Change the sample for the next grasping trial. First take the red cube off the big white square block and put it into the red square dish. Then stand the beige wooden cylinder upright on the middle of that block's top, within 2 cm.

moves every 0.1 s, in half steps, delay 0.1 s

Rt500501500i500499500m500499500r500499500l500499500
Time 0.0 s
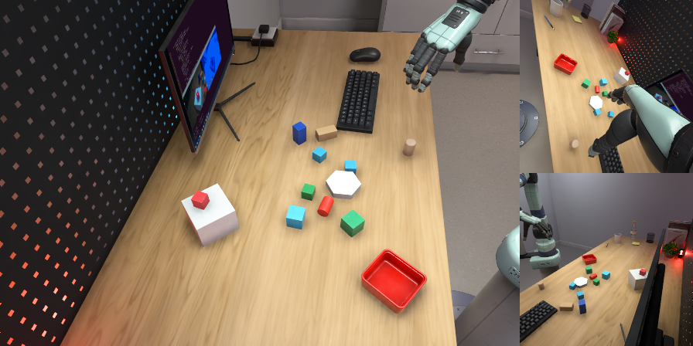C549 R586628424500600500415500447096t515488623i521606624m504606625r487607622l472604602e642551357

R487502496500502500500t500512501i500488501m500488500r500488500l500491505
R466508490500504500500t500511501i500487501l500492504
R434514482500510500500t500515501i500487501m500488500r500489500
R404522473500516500500t500513500i500489500m500488500r500489500l501490504
R384526468500520500500t500506501i500497500m500499500r500493500l500495502
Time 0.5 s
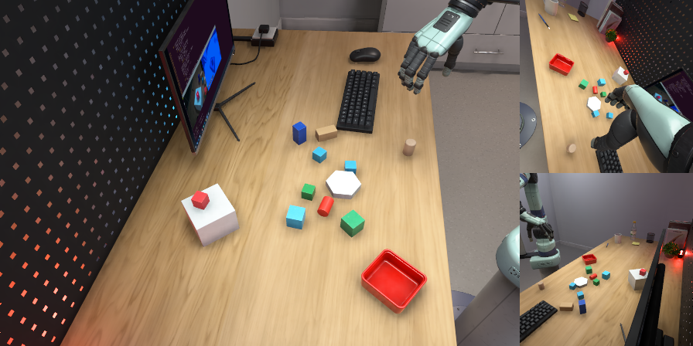C549 R579629422500600500414500450075t515502624i521591626m504593625r488594622l472594608e641551357

R374528464500524500500t501520499i500489500m500494500r500493500l500494501
R369530463500526502500t500505500i500498500m500499500r500496500
R367530461500528502500t501521497i500489499m500492499
R367530461500530502500t499493500i500502500m500496500
R367528463500532502500i500502500
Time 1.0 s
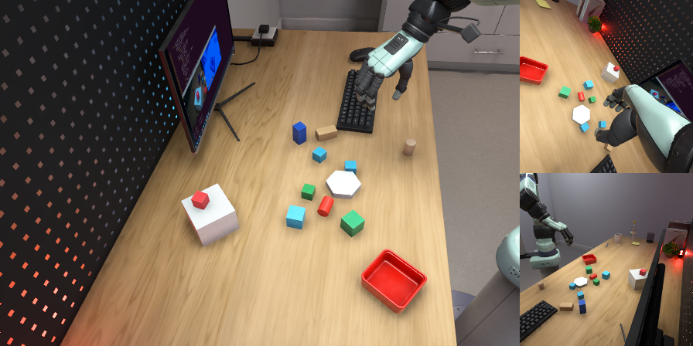C549 R553635415500600500406500465046t516521624i521580625m504585625r488585622l473586609e637552360

R367528463502534502500
R367528463502534502500
R367530461502534502500
R367530463500534502500
R367530463500534502500
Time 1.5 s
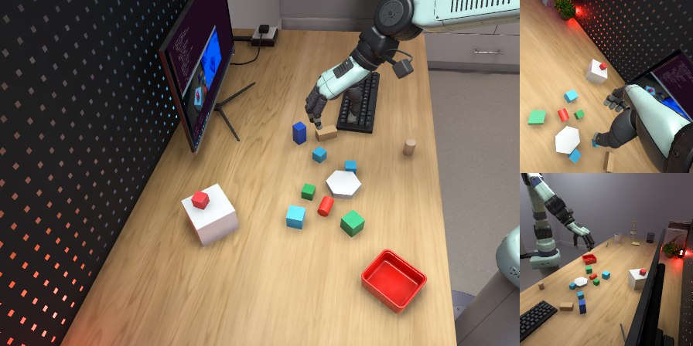C549 R526641407501600500401501488059t514510625i521584626m504584625r488585622l473586609e627554364

R367528463500534502500
R367530461500534502500
R367530463502534502500
R367530463502534500500
R367530463502532500500
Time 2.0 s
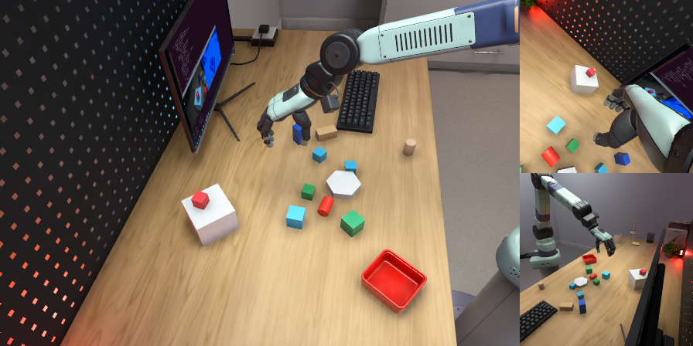C549 R498647400500600499401500513059t514510625i521584626m504584625r488585622l473586609e609559364

R367530463500530502500
R367532463500528502500
R367534463502526502500
R367536463502524500500
R374538464502520502500
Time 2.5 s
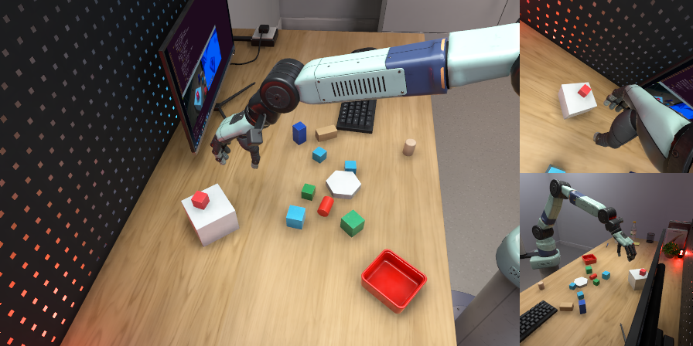C549 R471654392501600499406501533059t514510625i521584626m504584625r488585622l473586609e586572356

R382540466500514502500
R401542471500508502500
R423544479
R451536487
hold
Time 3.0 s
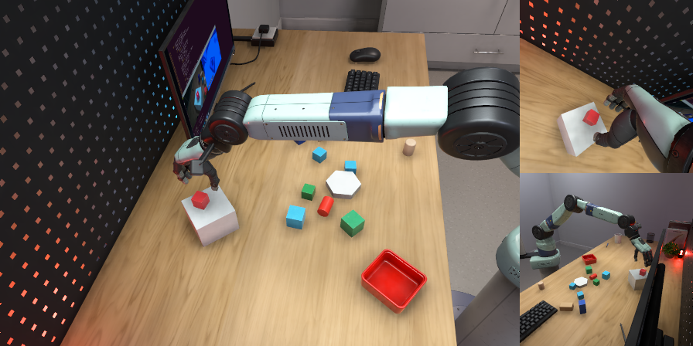C549 R449662386500600500408501540059t514510625i521584626m504584625r488585622l473586609e567593351

R491508497
hold
hold
R498518502t501505500i500495500m500495500r500495500l500495500
R498536502
R498552502t501500500i500499500m500499500
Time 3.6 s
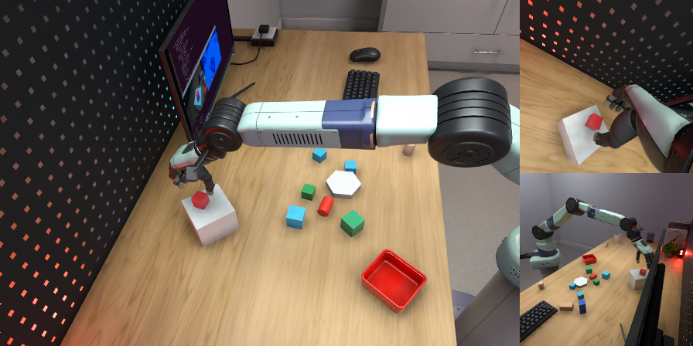C549 R447664386500600500408500540058t515511625i521583626m504583625r488584622l473585609e565597352

R498554502500502500500t501510499i500495499m500497499r500498500
R498548500t500500499i500499500m500499500
R500538500t500509499i500494500m500496500
R500522500t499497500i500501500m500500501
Ri500501500
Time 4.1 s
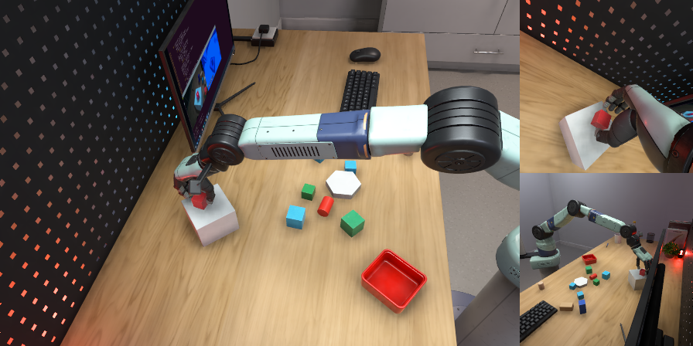C549 R447674386500600500409500541046t515517624i521577625m504578625r488579622l473581609e563600351

Rm500501500
hold
hold
Rt500506500i500494500m500493500r500494500l500494500
Rt500512500i500488500m500488500r500488500l500487500
Ri500488500m500488500r500488500
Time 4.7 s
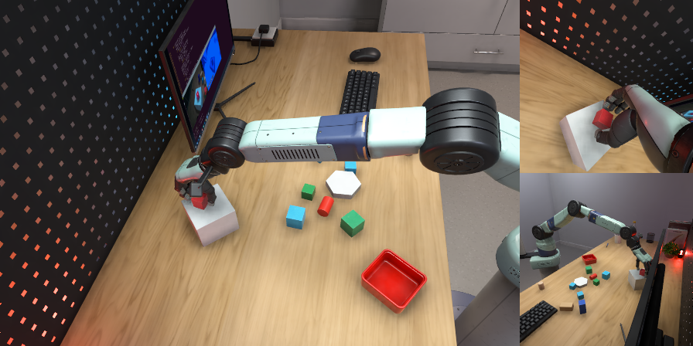C549 R447676386500600500409500541046t515516624i521577625m504577625r488578622l472580609e563600351

Rt500510500m500494500l500490500
Rt500499500i500494500m500495500r500494500
Rt501503499i500497499m500498499r500495500l500495500
Rt501510497i500494498m500497498
Rt502518495i500493497m500497498
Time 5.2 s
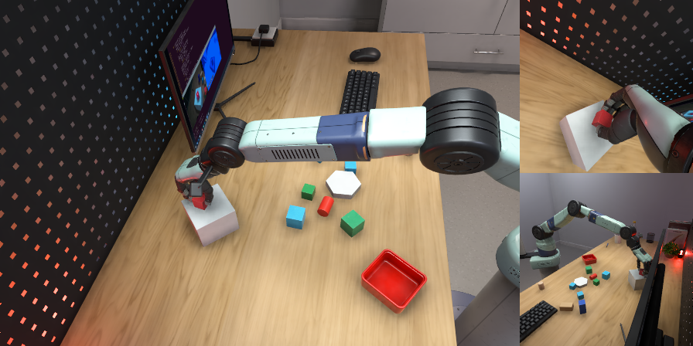C549 R447675386500600500409500541028t515523624i521566626m504566626r488564622l472566609e563600351

R502498500
R508482497t501516496i499491498m500495499r500498500l500499500
R521466490
R551460477
R582466461i500490497m500494498
